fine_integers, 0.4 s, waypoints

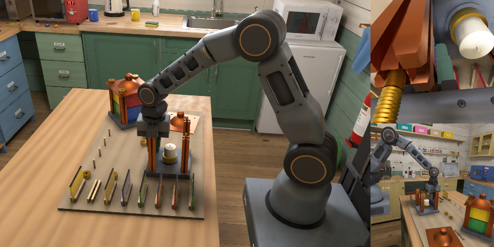R 464 -181 90, 0 1 -100, -100 0 0, 14. Base. Camera 363 598 649, 1 -86 -52, -100 -4 5
46402,-18060,8951,-22203,22151,116,1399,0,0,0

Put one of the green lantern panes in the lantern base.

46431,-18069,16656,-22196,22150,121,1399,0,0,2
